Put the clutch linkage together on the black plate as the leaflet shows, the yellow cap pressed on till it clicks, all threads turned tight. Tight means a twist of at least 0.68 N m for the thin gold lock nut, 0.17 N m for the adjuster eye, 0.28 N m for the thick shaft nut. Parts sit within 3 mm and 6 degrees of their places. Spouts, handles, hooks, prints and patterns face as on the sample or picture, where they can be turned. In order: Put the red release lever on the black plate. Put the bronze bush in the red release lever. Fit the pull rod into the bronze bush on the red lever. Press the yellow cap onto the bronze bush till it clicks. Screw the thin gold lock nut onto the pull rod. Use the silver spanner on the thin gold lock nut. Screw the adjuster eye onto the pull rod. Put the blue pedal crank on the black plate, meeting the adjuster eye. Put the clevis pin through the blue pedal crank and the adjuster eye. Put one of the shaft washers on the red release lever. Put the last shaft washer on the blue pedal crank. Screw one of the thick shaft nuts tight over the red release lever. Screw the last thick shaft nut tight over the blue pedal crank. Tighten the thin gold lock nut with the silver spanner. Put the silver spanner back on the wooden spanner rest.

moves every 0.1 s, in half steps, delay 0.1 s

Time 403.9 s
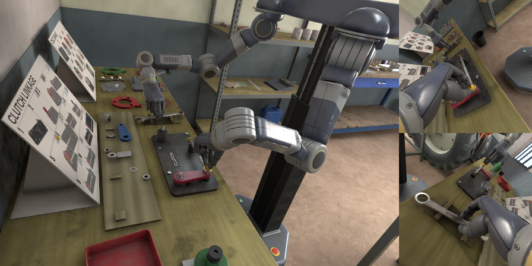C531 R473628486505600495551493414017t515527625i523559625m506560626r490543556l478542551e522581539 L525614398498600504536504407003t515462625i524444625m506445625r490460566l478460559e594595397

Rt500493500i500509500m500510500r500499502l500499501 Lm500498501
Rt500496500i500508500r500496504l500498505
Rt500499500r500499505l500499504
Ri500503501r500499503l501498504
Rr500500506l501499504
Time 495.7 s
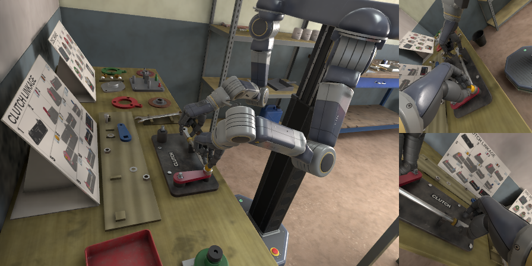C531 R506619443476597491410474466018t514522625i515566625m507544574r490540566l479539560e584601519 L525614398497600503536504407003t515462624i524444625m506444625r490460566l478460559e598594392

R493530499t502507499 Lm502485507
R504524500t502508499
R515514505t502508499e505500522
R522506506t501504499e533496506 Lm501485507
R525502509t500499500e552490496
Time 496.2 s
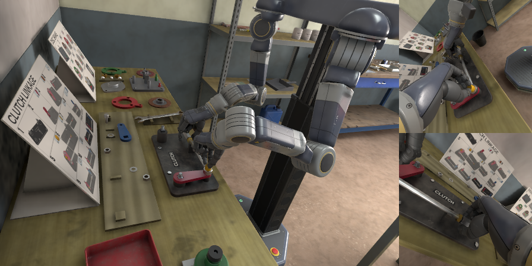C531 R507625444476597491410474466012t515528624i516567625m507544574r490540566l479539560e583602523 L525614398497600503536504407003t515462624i524444625m507444625r490460566l478460559e598594392

R521492509
R513482505
R508474503i500497500
R504472500
R493474494i500493499
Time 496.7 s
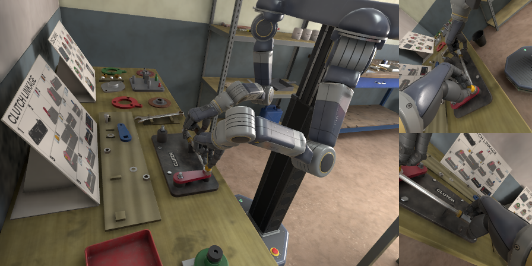C531 R511621445476597491410474466015t515527624i515572626m507544574r490540566l479539560e589600522 L525614398497600503536504407003t515462624i524444625m507444625r490460566l478460559e598594392

R486484493i500493499 Lm500485507
R486496497i500497499
Ri500501500
hold
Lm501485507
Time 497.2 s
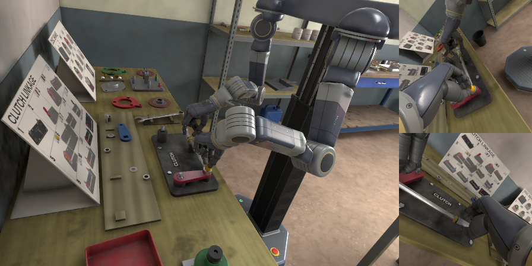C531 R509618445476597491410474466013t515527624i515566625m507544574r490540566l479539560e581602524 L525614398497600503536504407003t515462624i524444625m506444625r490460566l478460559e598594392

hold
R497502503499500503500
R495506509498500505500
R493512516497500508500
R491514521497500510500
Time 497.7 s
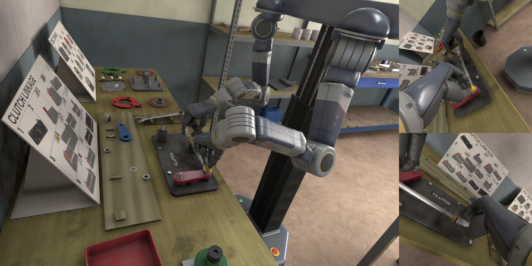C531 R508619446473596489410471466013t515527624i515566625m507544574r490540566l479539560e586601522 L525614398497600503536504407003t515462624i524444625m506444625r490460566l478460559e598594392

R491514519497500508500
R493510514498500505500
R497506508
hold
hold
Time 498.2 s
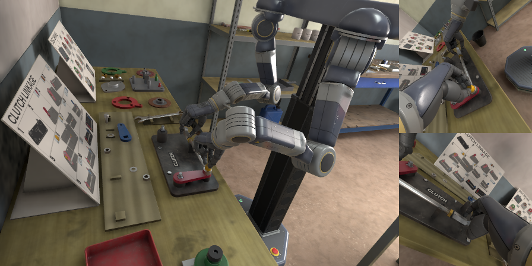C531 R506622450469594488412466466013t515527624i515566625m507544574r490540566l479539560e597598522 L525614398497600503536504407003t515462624i524444625m506444625r490460566l478460559e597594392

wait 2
Rt500504500i500496500
hold
Rt500504500i500495500
Rt499504500i500495500
Rt499499500i500495500
Rt500503499i501496499
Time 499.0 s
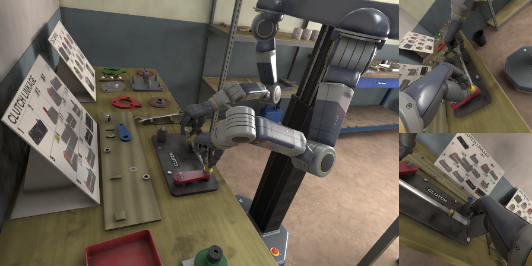C531 R506622450469594488412466466007t515531625i515562626m507544574r490540566l479539560e597598522 L525614398497600503536504407003t515462624i524444625m506444625r490460566l478460559e598594392

Rt501511497i502490496m500500497r500500498l500501498
Rt502519494i503484494r500500497l501500497
Rt502520493i503483493m500500497
Rt502520493i503482493m500500497r500500497l501500497
Rm500500497r500500497
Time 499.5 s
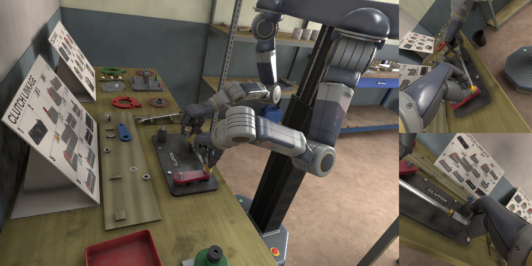C531 R506622450469594488412466467005t515532624i516560625m507544572r490540564l479539557e597598522 L525614398497600503536504407003t515462624i524444625m506444625r490460566l478460559e598594392

Rm500500497l500500498
Rm500500497r500500497l500500498
hold
Rm500500497r500501497l500501498
hold
Rm500500497r500501498l500501498 Lm502485506
hold
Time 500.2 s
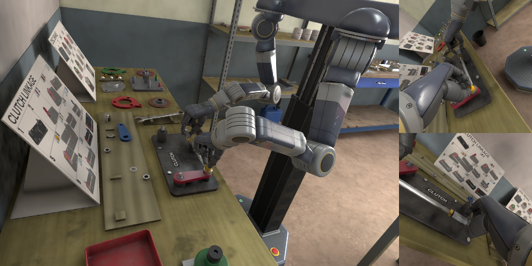C531 R506622450469594488412466467005t515532624i516560625m507544565r490541558l479540552e597598522 L525614398497600503536504407003t515462624i524444625m506444625r490460566l478460559e598594392

Rm500501498r500501498l500501499
R499498498 Lm501485507
hold
Rt503519493r499501499
hold
hold
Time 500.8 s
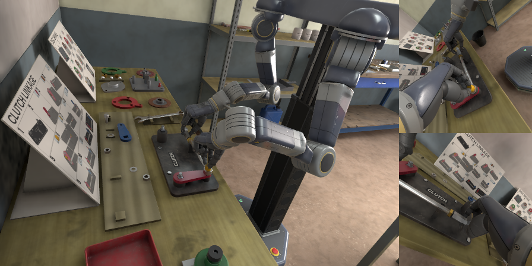C531 R506622450469594488412466467006t516532624i516560625m507545563r490542556l478541551e597598522 L525614398497600503536504407004t515462624i524444625m507444625r490460566l478460559e598594392

R503498501493500516500
R503500503489502531500
R506502504490502532500
R505502502491500530500e548474500 Lm500485507
R507504501491498530500e518490523
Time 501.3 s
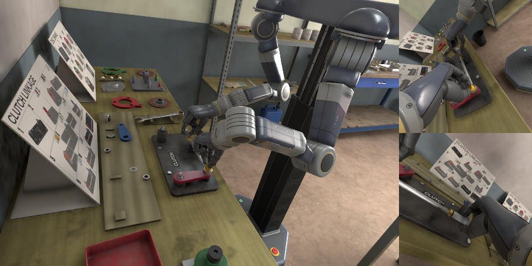C531 R506622450451585482420448471006t516532624i516560625m507545563r489542556l478541551e610592521 L525614398497600503536504407004t515462624i524444625m506444625r490460566l478460559e597594392

R507506501489498531500
R505506502489500531500 Lm501486507
R503504501488500533500
R503504501487500536500
R502504499487502536500
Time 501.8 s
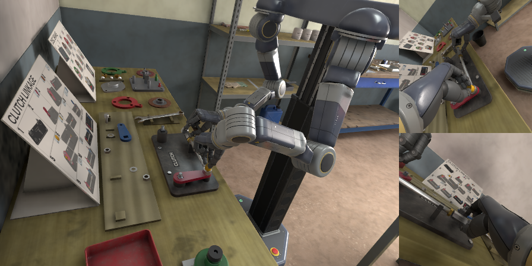C531 R507622450429565473440424476005t516533623i516561625m507545563r489542556l478541551e600595535 L525614398497600503536504407003t515462624i524444625m506444625r490460566l478460559e597594392

R502502499486502534500
R502504499488500533500
R502504499488500533500
R503504501488500533500
R501504502489500526500
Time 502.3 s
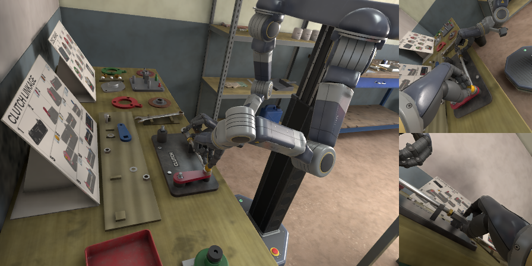C531 R507623450412535467468406487005t516533623i516561625m507545563r489542556l478541551e589599535 L525614398497600503536504407003t515462624i524444625m506444625r490460566l478460559e598594392

R499500503495500513500
R497498503
R498498505
hold
hold
